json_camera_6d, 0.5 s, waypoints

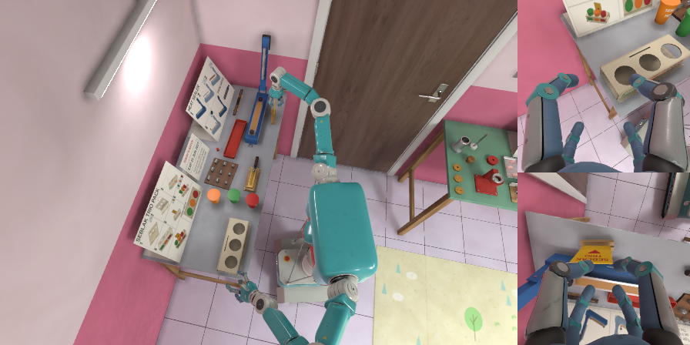R 98 -410 1827, -2 43 90, -72 62 -31, 40, tips 0 -27 123, 27 0 123, 0 26 123, -27 0 123. L -91 496 1405, -57 -12 81, 11 -99 -6, 90, tips 0 52 123, 51 0 123, 0 -52 123, -52 0 123. Base. Camera 1625, 1 -46 -89
{"right": {"position": [0.098, -0.410, 1.827], "rotation": [0.690, 0.660, -0.299, -0.724, 0.616, -0.311], "gripper": 0.040, "thumb": [0.000, -0.027, 0.123], "index": [0.027, 0.000, 0.123], "middle": [0.000, 0.026, 0.123], "ring": [-0.027, 0.000, 0.123]}, "left": {"position": [-0.091, 0.496, 1.405], "rotation": [-0.815, -0.054, -0.577, 0.111, -0.992, -0.064], "gripper": 0.090, "thumb": [0.000, 0.052, 0.123], "index": [0.051, 0.000, 0.123], "middle": [0.000, -0.052, 0.123], "ring": [-0.052, 0.000, 0.123]}, "base": [0.000, 0.000, 0.000]}

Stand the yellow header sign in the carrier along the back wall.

{"right": {"position": [0.105, -0.427, 1.836], "rotation": [0.704, 0.654, -0.278, -0.710, 0.634, -0.306], "gripper": 0.039, "thumb": [0.000, -0.025, 0.123], "index": [0.025, 0.000, 0.123], "middle": [0.000, 0.025, 0.123], "ring": [-0.024, 0.000, 0.123]}, "left": {"position": [-0.092, 0.496, 1.405], "rotation": [-0.815, -0.052, -0.577, 0.108, -0.992, -0.063], "gripper": 0.090, "thumb": [0.000, 0.052, 0.123], "index": [0.052, 0.000, 0.123], "middle": [0.000, -0.052, 0.123], "ring": [-0.052, 0.000, 0.124]}, "base": [0.000, 0.000, 0.000]}
